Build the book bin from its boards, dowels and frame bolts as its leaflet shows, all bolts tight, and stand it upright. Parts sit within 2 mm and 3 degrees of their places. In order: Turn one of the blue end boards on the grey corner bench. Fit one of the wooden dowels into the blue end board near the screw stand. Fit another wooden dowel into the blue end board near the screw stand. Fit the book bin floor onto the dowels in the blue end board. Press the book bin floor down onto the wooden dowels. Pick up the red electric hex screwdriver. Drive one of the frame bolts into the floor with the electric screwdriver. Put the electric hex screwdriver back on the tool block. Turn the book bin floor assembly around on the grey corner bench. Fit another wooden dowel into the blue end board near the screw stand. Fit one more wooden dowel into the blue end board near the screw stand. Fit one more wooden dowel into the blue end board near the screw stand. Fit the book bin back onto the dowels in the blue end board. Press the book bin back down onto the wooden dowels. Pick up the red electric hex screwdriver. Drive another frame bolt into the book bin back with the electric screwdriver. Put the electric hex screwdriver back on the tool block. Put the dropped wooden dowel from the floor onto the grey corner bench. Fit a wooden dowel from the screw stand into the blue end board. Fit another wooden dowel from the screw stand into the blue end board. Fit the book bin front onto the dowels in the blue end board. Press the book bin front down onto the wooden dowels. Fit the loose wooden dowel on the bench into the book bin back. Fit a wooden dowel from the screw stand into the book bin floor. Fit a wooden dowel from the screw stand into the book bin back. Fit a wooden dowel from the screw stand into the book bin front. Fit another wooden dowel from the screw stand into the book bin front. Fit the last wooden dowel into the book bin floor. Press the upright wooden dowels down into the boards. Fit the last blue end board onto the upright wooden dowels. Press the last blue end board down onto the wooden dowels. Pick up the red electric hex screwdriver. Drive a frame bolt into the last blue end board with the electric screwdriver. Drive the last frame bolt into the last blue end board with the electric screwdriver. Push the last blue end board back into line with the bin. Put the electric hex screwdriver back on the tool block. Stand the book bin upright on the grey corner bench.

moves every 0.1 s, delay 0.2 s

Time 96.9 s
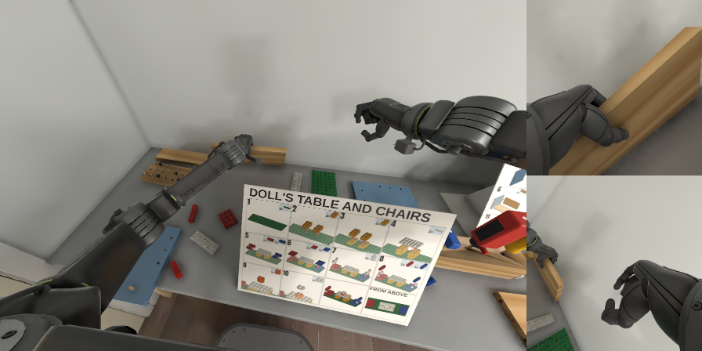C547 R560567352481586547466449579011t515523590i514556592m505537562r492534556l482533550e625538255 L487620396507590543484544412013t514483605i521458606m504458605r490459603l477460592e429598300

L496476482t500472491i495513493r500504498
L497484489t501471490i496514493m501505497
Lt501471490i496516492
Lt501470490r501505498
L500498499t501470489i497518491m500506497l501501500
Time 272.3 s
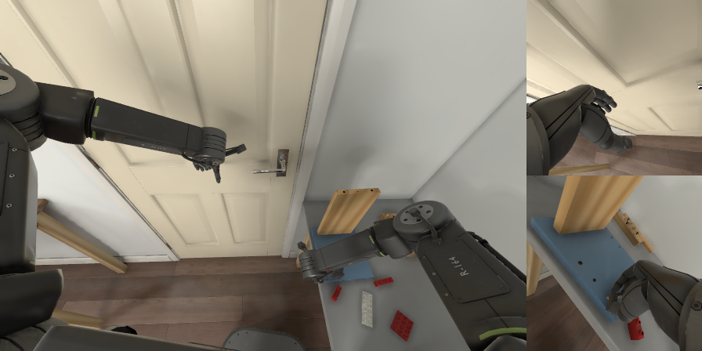C547 R560687306503600499596497529000t515536590i516545592m505537562r492534555l482533549e582586293 L461611356500600500556500417058t513496605i518426605m503425605r489425602l476424591e415530305

R500495499r500501498
R500493499
R500492499l500501499
R500494499
Ri501497498
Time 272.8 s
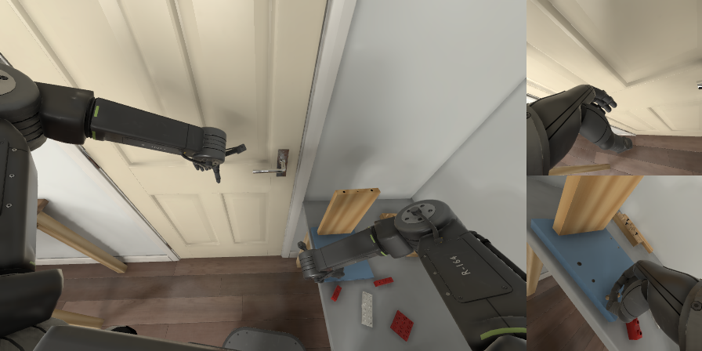C547 R560685306503600499596497529000t515536590i516545592m505537558r492535551l482533547e582585293 L461611356500600500556500417058t513496605i518426605m503425605r489425602l476424591e415530305

R501498500i501496498m500500499
Rt501504498r500500499l501500499
Rm500500498
Rt500503499i500497499m500500499r500500499
R501500499499500501500
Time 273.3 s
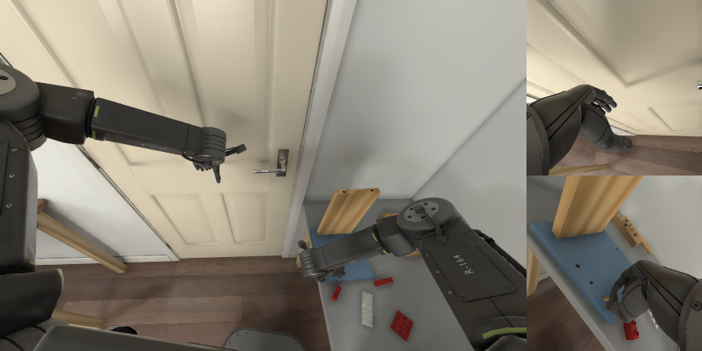C547 R560684307503600499596497529000t515536590i516545592m505537557r492535550l482534546e583584293 L461611356500600500556500417058t513496605i518426605m503425605r489425602l476424591e415530305

R503499499497500501500m500500501
R504500500r500500501l500500501
R503502500498500500500t501502498
R501503499i501498498
hold
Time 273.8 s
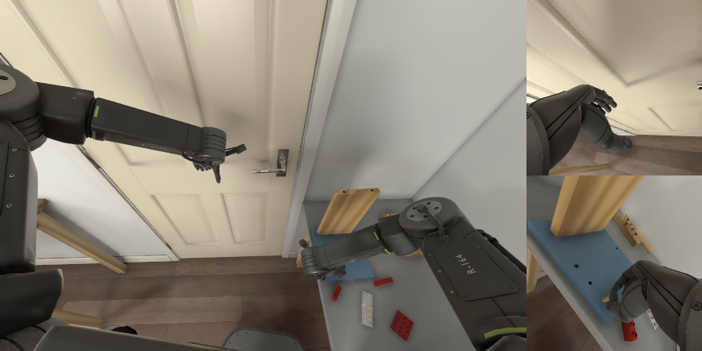C547 R561684307502600497596499529000t514536591i516545592m505537557r492535550l482534546e584583293 L461611356500600500556500417058t513496605i518426605m503425605r489425602l476424591e415530305

hold
R500497499t500502499
R500494499t500500499i500500499m500500501
R501492499t499494500i499505500m500499503r500499502l500500501
R501492499t500488501i499510500m500500505r500499504l500499504
R500493499t500488501i499510501
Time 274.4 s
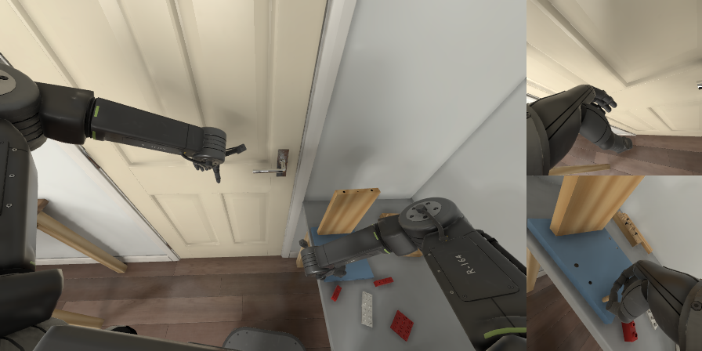C547 R561684306503600496596499529000t515536590i516545591m505537557r492535551l482534546e584583293 L461611356500600500556500417058t513496605i518426605m503425605r489425602l476424591e415530305

R500494499i499507500m500500503r500499502e498493504
Rr500500501e496494504
Rt500499500i499500500
hold
hold
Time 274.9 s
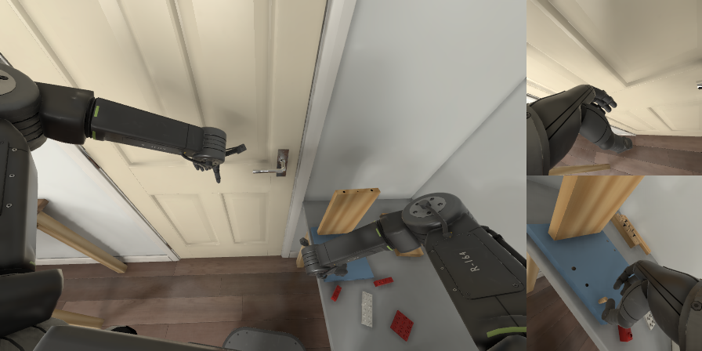C547 R561681306503600496596499529010t515523591i515556592m505537562r492534555l482533550e584581294 L461611356500600500556500417058t513496605i518426605m503425605r489425602l476424591e415530305

hold
R511489504500498500500
R524479509500495500500
R539479516501491501500
R550486520501489501500
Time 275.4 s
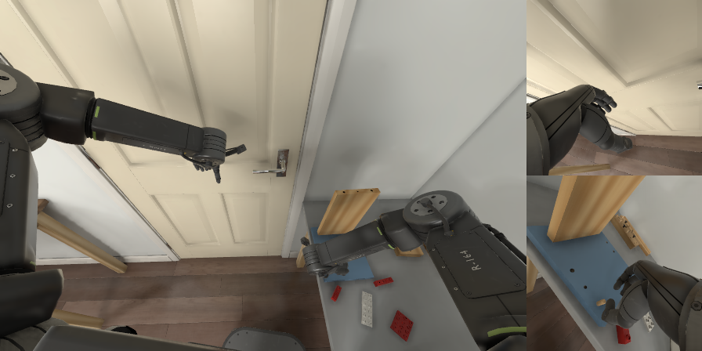C547 R563680307503600496595499530010t514523591i514555592m505536563r492534555l482533550e584580294 L461611356500600500556500417058t513496605i518426605m503425605r489425602l476424591e415530305

R556492523501487501500e537479483
R559494524501487501500e542489473
R559495524501486501500e545498464
R560495524501487500500e543503459
R560497523501487500500e536506460
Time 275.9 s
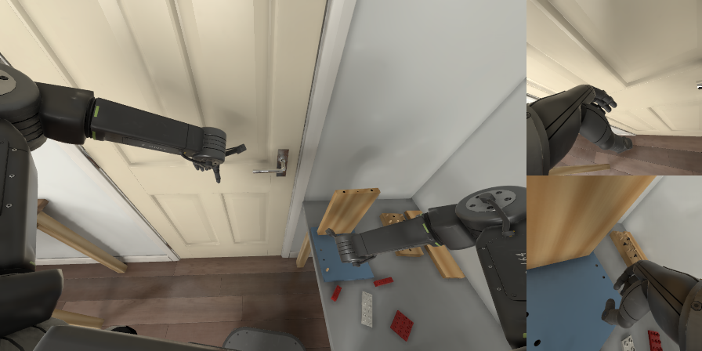C547 R582675316501600497590500545010t514523591i514555592m505536563r492534555l482533550e599570289 L461611356500600500556500417058t513496605i518426605m503425605r489425602l476424591e415530305

R560499523502487500500e529509463
R560501524502486501500e522512467
R560503524502486501500e514512476
R560504524502487501500e506509487
R560505524502487500500e500512494
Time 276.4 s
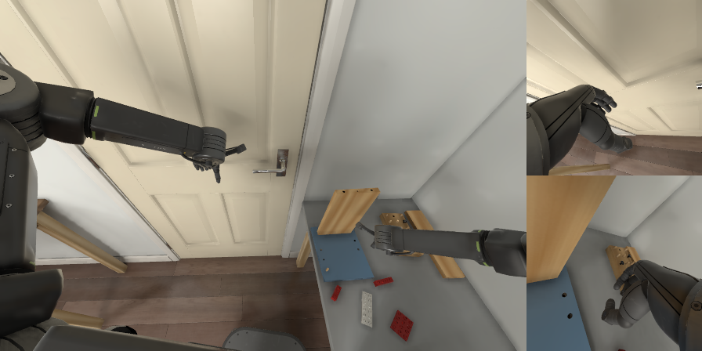C547 R610674328501600498577501563010t514523591i514555592m505536563r492534555l482533550e615572272 L461611356500600500556500417058t513496605i518426605m503425605r489425602l476424591e414530305

R559505524501487500500e494515502
R555504523502487500500e489518507
R538502516e489515507
R519500508502496500500
hold
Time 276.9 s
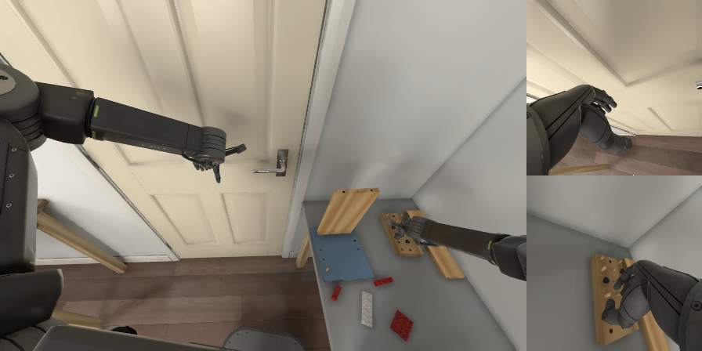C547 R635677339500600499563501577010t514523591i514555592m505536563r492534555l482533550e615577270 L461611356500600500556500417058t513496605i518426605m503425605r489425602l476424591e414530305

R500499500
hold
hold
hold
hold
hold
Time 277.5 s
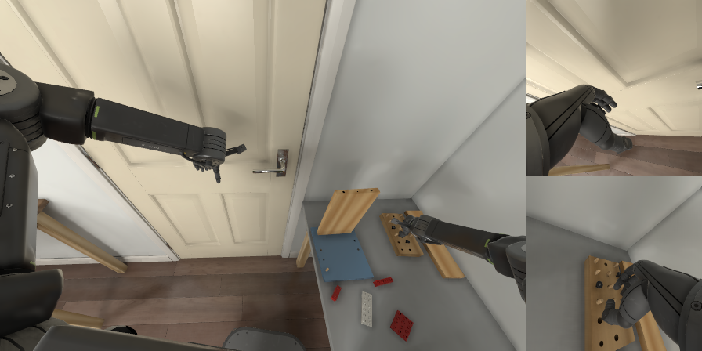C547 R638677340500600500562500579010t514523591i514555592m505536563r492534555l482533550e613579271 L461611356500600500556500417058t513496605i518426605m503425605r489425602l476424591e414530305

R498498499
hold
hold
R498499498
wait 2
R498510498
R498521497
R498523497
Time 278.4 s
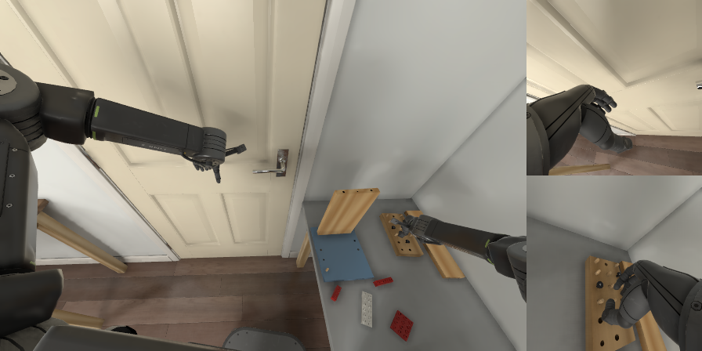C547 R638677340500600500562500579010t514523591i514555592m505536563r492534555l482533550e613579270 L461611356500600500556500417058t513496605i518426605m503425605r489425602l476424591e414530305

R498519498
R499513499
R499509499
R499505499
hold
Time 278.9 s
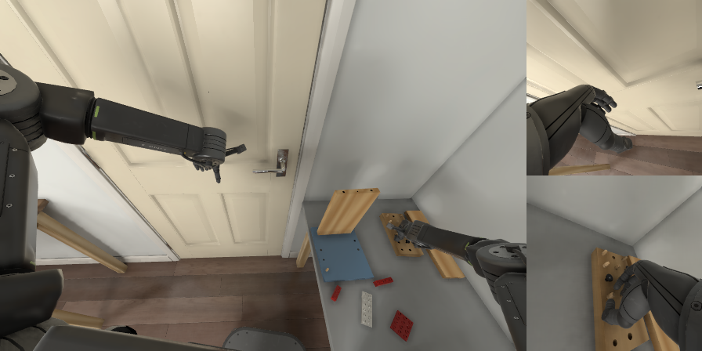C547 R638686340500600500562500579010t514523591i514555592m505536563r492534555l482533550e608586273 L461611356500600500556500417058t513496605i518426605m503425605r489425602l476424591e414530305

hold
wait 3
R499499498i500501500
R499499497
hold
hold
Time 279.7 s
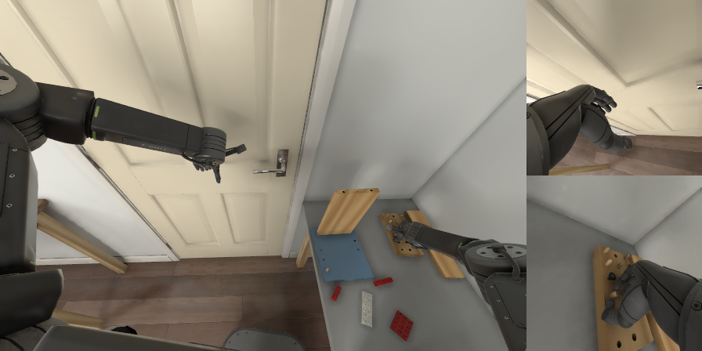C547 R638687340500600500562500579010t514523591i514555592m505536563r492534555l482533550e606588273 L461611356500600500556500417058t513496605i518426605m503425605r489425602l476424591e414530305

hold
Rt500503500i500498500
Rt500505500i500495500
hold
Ri501495500
Ri500501500
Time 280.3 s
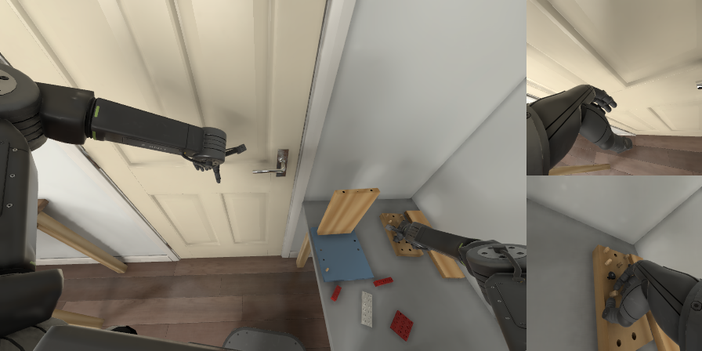C547 R638687340500600500562500579006t514526591i515553591m505536563r492534555l482533550e606588273 L461611356500600500556500417058t513496605i518426605m503425605r489425602l476424591e414530305

Rt500501500i500502500
Rt500501500
Rt500503500
Rt500504500
Rt500504500
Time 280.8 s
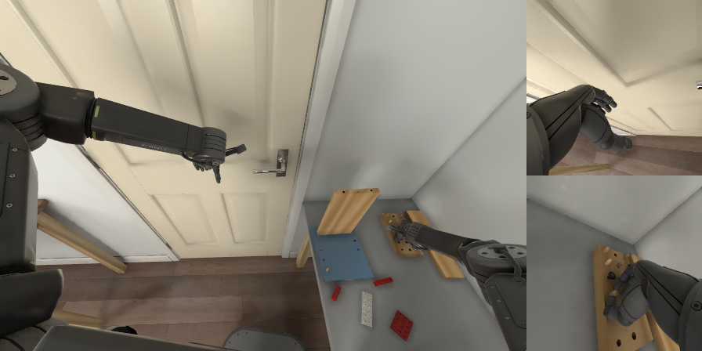C547 R638687340500600500562500579003t515529591i515553591m506536563r492534555l482533550e606588273 L461611356500600500556500417058t513496605i518426605m503425605r489425602l476424591e414530305

Rt500503500
Rt500503500
Rt500499499i500499500
Rt500501498i500496499m500500499r500500499l500500499
Rt501504496i501494497m500500497r500500497l501500498
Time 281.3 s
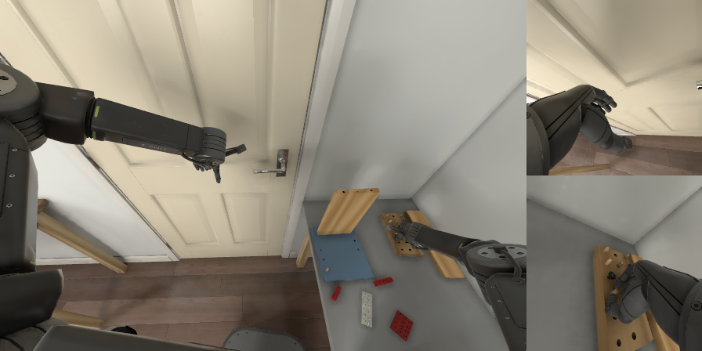C547 R638687340500600500562500579000t515532591i515554591m506536563r492534555l482533550e606588273 L461611356500600500556500417058t513496605i518426605m503425605r489425602l476424591e414530305

Rt501506497i501493497
Rt501505497m500500497l501500498
Rt501506497m500500497r500500498l501500498
Rr500500498
Rm500500497r500500498l500500498
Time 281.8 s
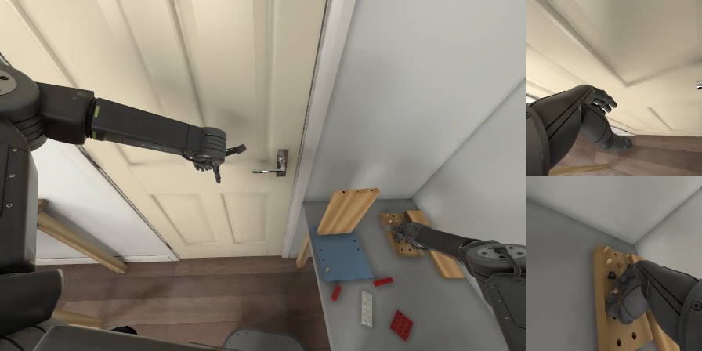C547 R638687340500600500562500579000t515533589i515549590m506536559r492534552l483533548e606588273 L461611356500600500556500417058t513496605i518426605m503425605r489425602l476424591e414530305

Rt501506497r500500498l500500498
Rm500500497r500500498
hold
Rt501507497m500500498r500501498l500501498
hold
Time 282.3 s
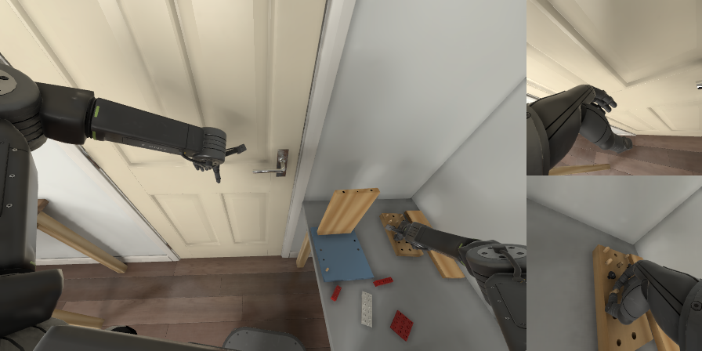C547 R638687340500600500562500579000t515533589i515550590m506537555r492534549l483533545e606588273 L461611356500600500556500417058t513496605i518426605m503425605r489425602l476424591e414530305

hold
Ri501495498m500501499r499501499l500501499
R499498499
hold
hold
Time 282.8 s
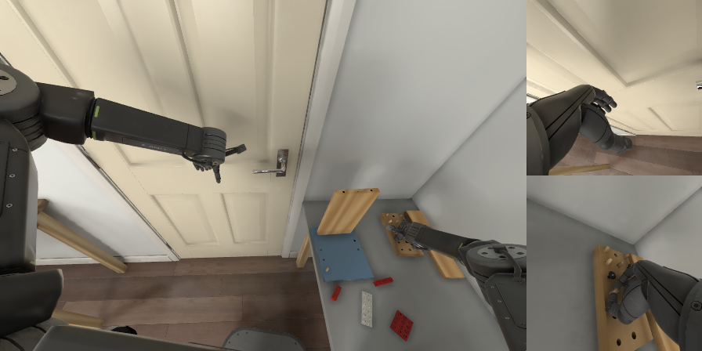C547 R638687340500600500562500579000t515534590i515550590m506537553r492535547l482534543e606588273 L461611356500600500556500417058t513496605i518426605m503425605r489425602l476424591e414530305

hold
R498496498
R498492498t501505497i501496499r500501500l500501500
R499489498i500497499
R498488498t500504498
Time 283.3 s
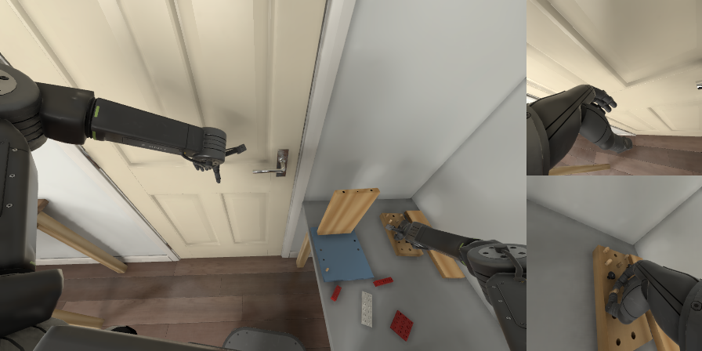C547 R638687340500600500562500579000t515534590i515550591m506537553r491535547l482535543e606588273 L461611356500600500556500417058t513496605i518426605m503425605r489425602l476424591e414530305

R498487498i500497499
R498486498t500503498i500498499
R499483498t501503498
R499480498m500500501l500499501
R499484499r500500501
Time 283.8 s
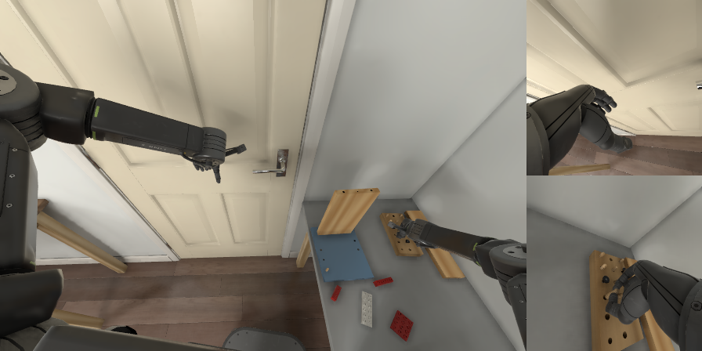C547 R638682340500600500562500578000t514534590i515550591m506537553r491536547l482535543e611583271 L461611356500600500556500417058t513496605i518426605m503425605r489425602l476424591e414530305

hold
Rm500500501
Rl501500500
Rt500503499
R496499498
R480498495
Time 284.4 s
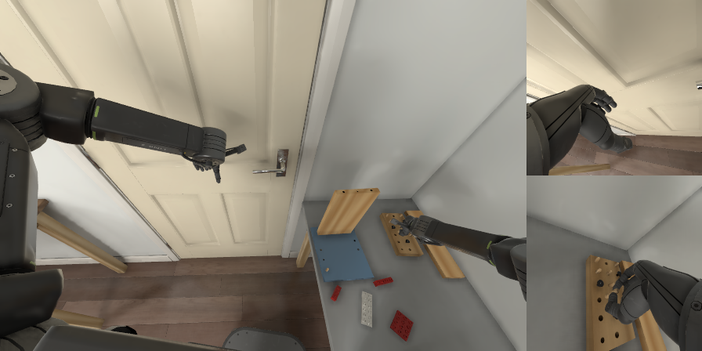C547 R638677340500600500562500578000t515534590i515550591m506537554r491536548l481534544e614579270 L461611356500600500556500417058t513496605i518426605m503425605r489425602l476424591e414530305

R461497491500501500500
R447495490
R443495489500502500500
R442495489
R442496489500502500500
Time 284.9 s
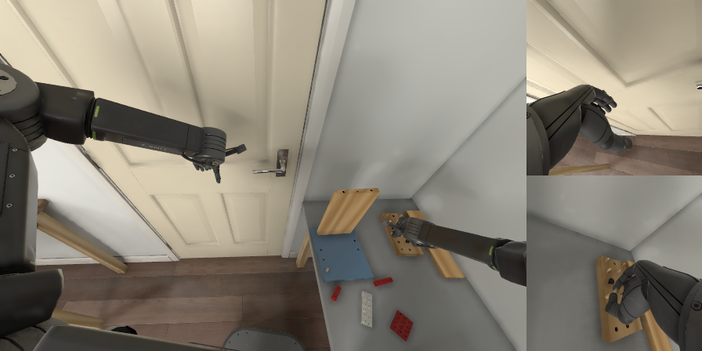C547 R627676338500600500563500578000t515534590i515550591m506537554r491536548l482535544e616578267 L461611356500600500556500417058t513496605i518426605m503425605r489425602l476424591e414530305

R442497489e494503508
R442498489500502501500e491505512
R442500489
R442503489500502501500
R443506489
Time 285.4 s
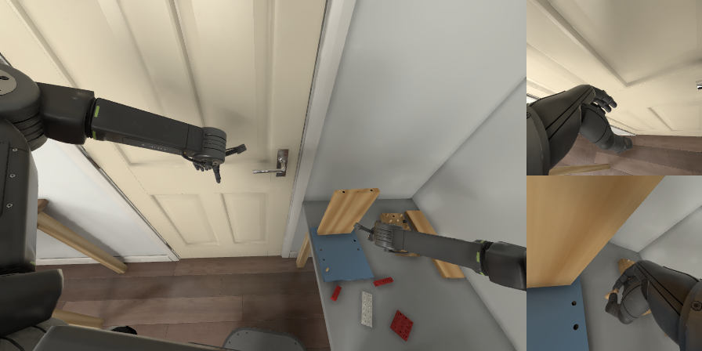C547 R603675333500600500565500576000t515534590i515550591m506537554r491536548l482535544e615578268 L461611356500600500556500417058t513496605i518426605m503425605r489425602l476424591e414530305

R443509490500502500500
R444511489
R444512489500502500500
R443512489e465514526
R446511490500501500500e461506531
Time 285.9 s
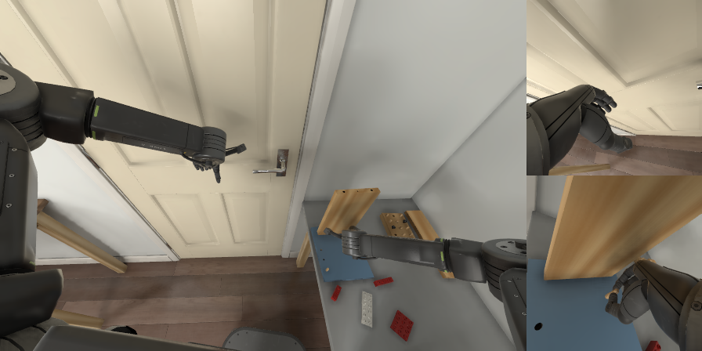C547 R580677329500600500567500575000t515534590i515550591m506537554r491536548l482535544e607585274 L461611356500600500556500417058t513496605i518426605m503425605r489425602l476424591e415530305

R463507493e470501525
hold
hold
hold
hold
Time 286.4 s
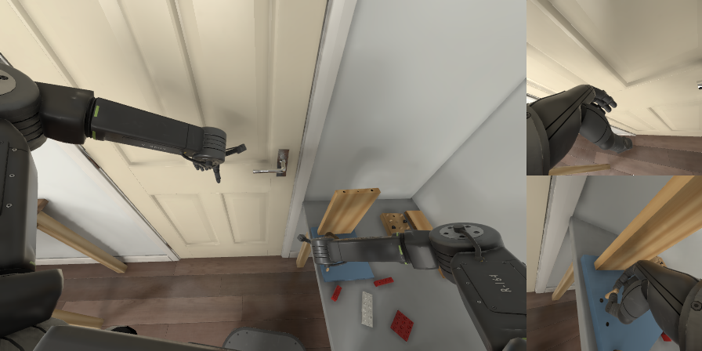C547 R559682325500600501568499573000t515534590i515550591m506537554r491536548l482535544e595589283 L461611356500600500556500417058t513496605i518426605m503425605r489425602l476424591e415530305

hold
hold
R500500500
R501500500
hold
